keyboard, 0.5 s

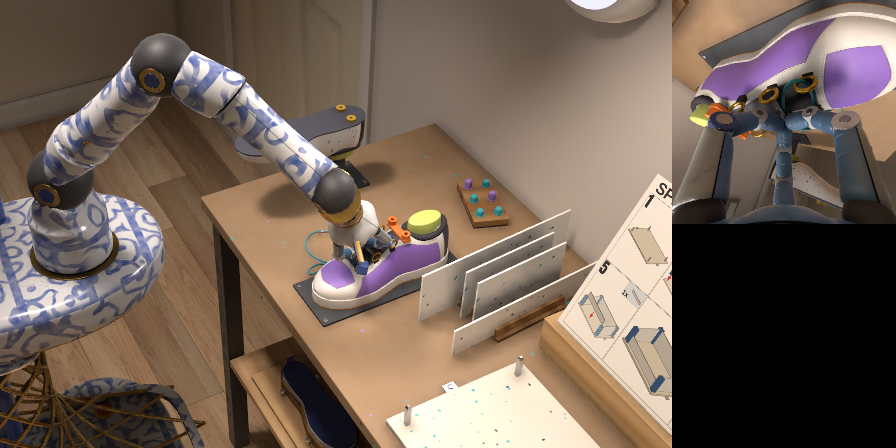R 73 1220 1394, 24 84 48, -93 6 37, 1, tips 0 -9 133, 10 5 133, -4 3 133. Base. Camera 1313, 1 65 76, 100 -2 0

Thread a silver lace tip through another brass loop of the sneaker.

> d7 f3 s4 k4 e4 l1 x1
